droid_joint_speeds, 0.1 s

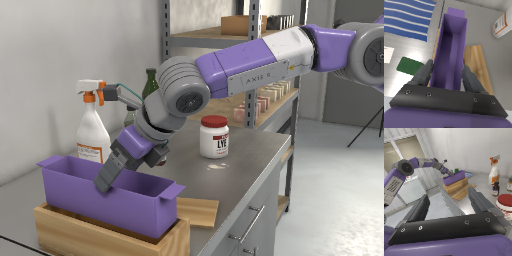R joints 8 2 1 138 87 62 42, 377 -39 311, 38 92 -7, 92 -38 -10, 94. L joints 22 44 -25 51 33 48 126, 624 530 177, 62 0 -79, 0 -100 0, 71. Torso joints 252. Camera 215 1027 481, 43 -84 -33, -89 -46 0

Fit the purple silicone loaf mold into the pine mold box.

[0.00, 0.01, 0.00, -0.01, 0.01, -0.01, 0.00, 0.00, 0.05, 0.07, 0.04, 0.03, 0.04, -0.09, -0.07, 0.27, 0.000]
